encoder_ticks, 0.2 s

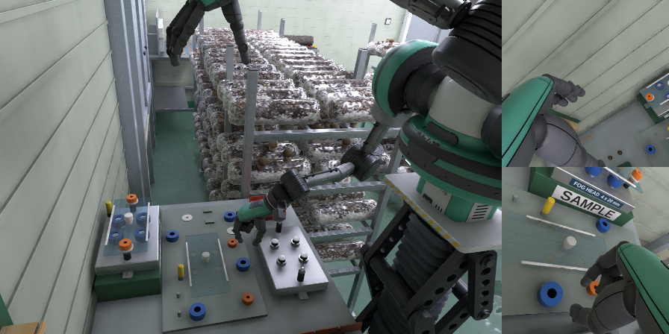R joints -1 18 -27 112 -15 -82 58, 416 -166 89, 1 1 -100, 89 -46 0, 14, tips 15 26 124, 15 67 126, 6 43 74, -10 40 66, -21 39 59. L joints 120 5 -85 62 -98 91 -124, 533 -50 605, 0 0 -100, -100 0 0, 96, tips 15 12 123, 21 -106 124, 4 -106 125, -13 -107 122, -28 -104 102. Torso joints 449. Base. Camera 603 526 720, -22 -85 -48, -97 22 6
2040,2255,1740,3320,1878,1116,2711,14,15,26,124,15,67,126,6,43,74,-10,40,66,-21,39,59,3418,2110,1080,2750,934,3080,636,96,15,12,123,21,-106,124,4,-106,125,-13,-107,122,-28,-104,102,449,0,0,2048

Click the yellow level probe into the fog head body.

2143,2211,1737,3199,1894,1145,2681,14,15,26,124,15,67,125,6,43,74,-10,40,66,-21,39,60,3418,2110,1080,2749,934,3080,635,96,15,12,123,21,-106,124,4,-106,125,-13,-107,122,-28,-104,102,449,0,0,2048
